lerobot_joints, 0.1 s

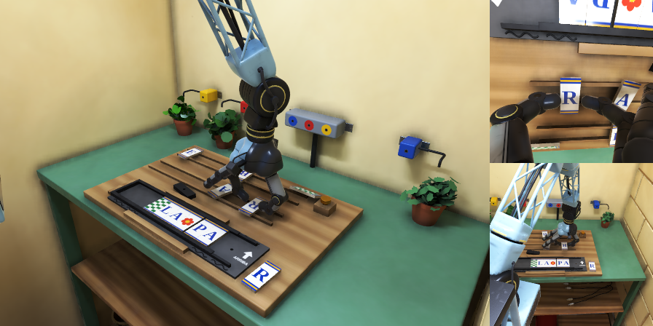R joints 19 42 8 112 -2 29 -117, 649 -111 858, -2 8 -100, -28 96 8, 33, tips 0 -29 158, 30 124 157, 0 27 160, -30 125 157. Torso joints 541. Camera 231 -704 1330, 49 75 -45, 84 -55 1
{"j1.pos": 18.5, "j2.pos": 41.8, "j3.pos": 7.6, "j4.pos": 111.7, "j5.pos": -2.2, "j6.pos": 28.9, "j7.pos": -117.2, "grip.pos": 22, "thumb_x.pos": 0.0, "thumb_y.pos": -29.5, "thumb_z.pos": 158.2, "index_x.pos": 30.3, "index_y.pos": 124.2, "index_z.pos": 157.4, "middle_x.pos": 0.0, "middle_y.pos": 27.0, "middle_z.pos": 160.4, "ring_x.pos": -30.3, "ring_y.pos": 124.6, "ring_z.pos": 156.9, "t1.pos": 541.2}

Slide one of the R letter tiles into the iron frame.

{"j1.pos": 17.9, "j2.pos": 42.2, "j3.pos": 6.8, "j4.pos": 111.7, "j5.pos": -1.1, "j6.pos": 28.4, "j7.pos": -118.3, "grip.pos": 20, "thumb_x.pos": 0.0, "thumb_y.pos": -28.3, "thumb_z.pos": 157.8, "index_x.pos": 30.3, "index_y.pos": 124.2, "index_z.pos": 156.3, "middle_x.pos": 0.0, "middle_y.pos": 25.4, "middle_z.pos": 159.9, "ring_x.pos": -30.3, "ring_y.pos": 125.6, "ring_z.pos": 156.9, "t1.pos": 541.2}
